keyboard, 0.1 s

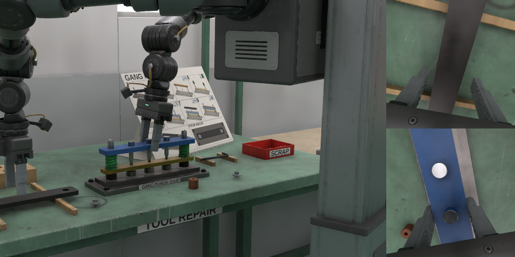R -115 331 1491, -14 98 -10, -60 0 80, 46. L -402 377 1255, 0 100 0, 59 0 -81, 63. Base. Camera 1293, 0 19 98, 100 -1 0

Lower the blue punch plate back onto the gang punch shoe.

R> x10 L> a1 f8
